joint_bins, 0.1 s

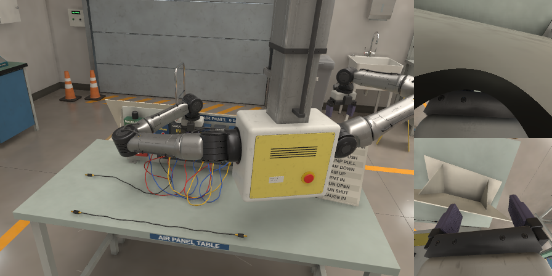R joints 8 114 8 127 119 -88 37, 327 -402 328, 0 0 -100, 0 -100 0, 94. L joints 69 60 -57 130 86 -104 47, 408 264 199, 9 -3 -100, -32 -95 0, 26. Torso joints 326. Base. Camera -921 419 828, 89 -15 -43, -15 -99 3

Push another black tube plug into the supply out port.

128 128 128 128 128 128 128 255 128 131 129 132 131 127 135 71 128 128 128 128
